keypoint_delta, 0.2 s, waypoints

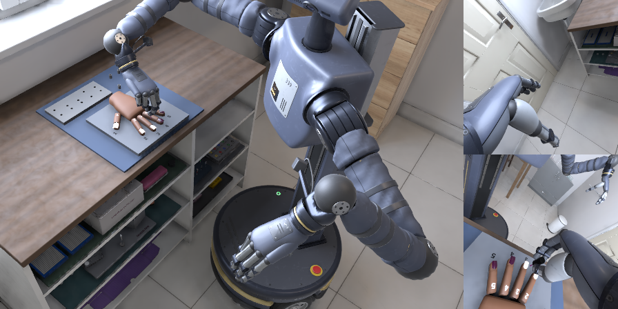R -176 931 1054, 7 99 -13, 73 -14 -67, 6, tips 15 36 125, 24 57 125, 6 56 125, -10 43 56, -22 42 51. L 131 800 472, 0 100 0, 95 0 31, 96, tips 15 12 123, 21 -106 124, 4 -106 125, -13 -107 122, -28 -104 102. Base. Camera 1032, 6 73 69, 100 -8 0

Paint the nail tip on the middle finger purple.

R502510495503499494495501502t501511497i499493497m500495498r500500500l501500500 L500500500 B500500500
